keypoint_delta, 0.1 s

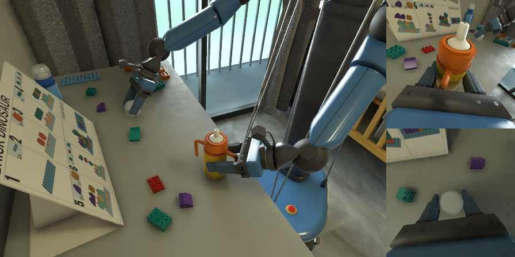R -230 505 725, -51 81 -30, -52 0 86, 53. L 51 477 449, -89 34 31, 33 0 95, 58. Base. Camera 533, -1 64 77, 100 2 0

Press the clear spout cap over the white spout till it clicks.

R506481493505503502506502489 L500500500497500490504500509 B500500500
